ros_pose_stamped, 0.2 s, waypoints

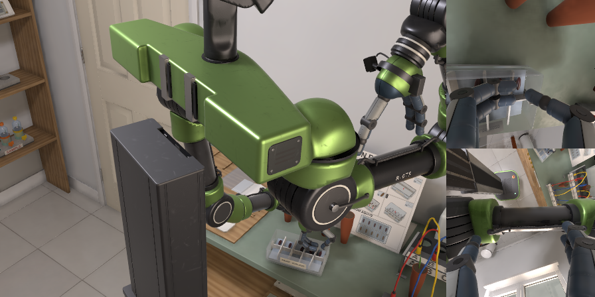R 245 -237 1645, 0 0 -100, 100 0 0, 126, tips 0 -75 146, 12 74 147, -12 74 147. L 536 175 891, 20 -28 -94, 54 -77 34, 12, tips 0 15 129, 12 -14 131, -12 -14 130. Base. Camera -432 -760 2128, 45 72 -54, 85 -53 0
right_pose: {position: {x: 0.2447, y: -0.2366, z: 1.6446}, orientation: {x: -0.707, y: -0.707, z: 0.001, w: 0.001}}
right_gripper: {position: 0.1261}
right_thumb: {thumb_x: 0.0000, thumb_y: -0.0749, thumb_z: 0.1456}
right_index: {index_x: 0.0115, index_y: 0.0736, index_z: 0.1467}
right_middle: {middle_x: -0.0115, middle_y: 0.0736, middle_z: 0.1467}
left_pose: {position: {x: 0.5361, y: 0.1754, z: 0.8911}, orientation: {x: 0.940, y: 0.295, z: 0.053, w: 0.165}}
left_gripper: {position: 0.0117}
left_thumb: {thumb_x: 0.0000, thumb_y: 0.0150, thumb_z: 0.1291}
left_index: {index_x: 0.0115, index_y: -0.0140, index_z: 0.1306}
left_middle: {middle_x: -0.0115, middle_y: -0.0138, middle_z: 0.1305}
base: {forward: 0.0000, left: 0.0000, turn_left: 0.000}

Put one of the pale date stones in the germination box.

right_pose: {position: {x: 0.2445, y: -0.2368, z: 1.6447}, orientation: {x: -0.707, y: -0.707, z: 0.001, w: 0.001}}
left_pose: {position: {x: 0.5275, y: 0.1920, z: 0.9188}, orientation: {x: 0.938, y: 0.306, z: 0.048, w: 0.155}}
left_gripper: {position: 0.0119}
left_thumb: {thumb_x: 0.0000, thumb_y: 0.0142, thumb_z: 0.1290}
left_index: {index_x: 0.0115, index_y: -0.0138, index_z: 0.1307}
left_middle: {middle_x: -0.0115, middle_y: -0.0137, middle_z: 0.1304}
base: {forward: -0.0001, left: 0.0000, turn_left: 0.001}
